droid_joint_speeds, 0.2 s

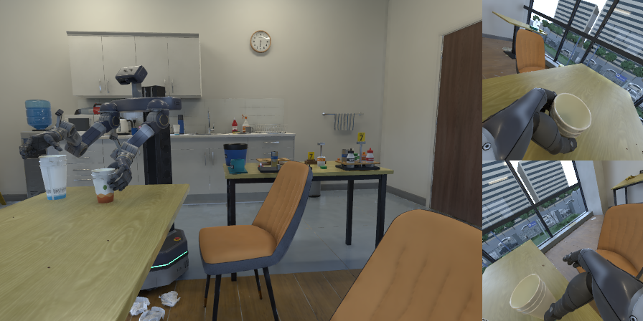R joints -10 62 -41 59 12 -47 98, 701 159 931, 34 81 -49, 92 -39 0, 96, tips 15 -12 123, 21 106 124, 4 106 125, -13 107 122, -28 104 102. L joints -8 53 66 70 -19 -34 40, 683 495 825, 86 -9 -50, -10 -99 1, 68, tips 15 -6 124, 21 -88 126, 4 -90 126, -12 -90 122, -28 -93 108. Torso joints 440. Base. Camera 1344 1377 1022, -89 -44 -13, -44 90 -1

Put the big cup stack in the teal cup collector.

[-0.47, -0.19, -0.02, -0.38, -1.28, 0.48, 1.51, 0.00, 0.000, 0.000, 0.000, 0.000, 0.000, 0.000, 0.000, 0.000, 0.000, 0.000, 0.000, 0.000, 0.000, 0.000, 0.000, 0.00, 0.01, 0.00, 0.00, -0.01, -0.01, 0.00, 0.32, 0.000, -0.006, -0.001, -0.005, 0.005, 0.000, 0.000, -0.001, 0.000, 0.000, 0.032, 0.000, -0.004, 0.010, 0.003, -0.004, 0.000, 0.000, 0.00]
